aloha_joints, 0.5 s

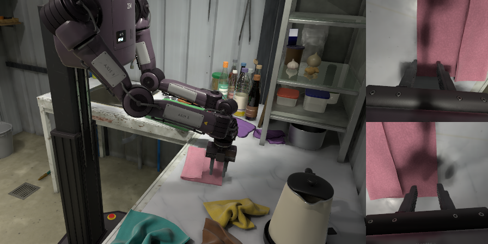R joints 34 -7 -31 41 -44 -72 -23, 508 9 38, -5 -1 -100, 100 8 -5, 38. L joints 12 1 -2 70 -18 -85 -65, 493 190 35, -6 -1 -100, -100 -7 6, 38. Torso joints 882. Camera 589 -929 676, -22 88 -42, 96 26 5
[0.208, 0.009, -0.043, 1.229, -0.316, -1.487, -1.141, 0.35, 0.598, -0.131, -0.542, 0.716, -0.769, -1.255, -0.394, 0.34, 0.882]

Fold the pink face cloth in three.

[0.299, 0.006, -0.052, 1.072, -0.303, -1.466, -1.149, 0.35, 0.739, -0.209, -0.523, 0.409, -0.647, -1.157, -0.541, 0.34, 0.882]
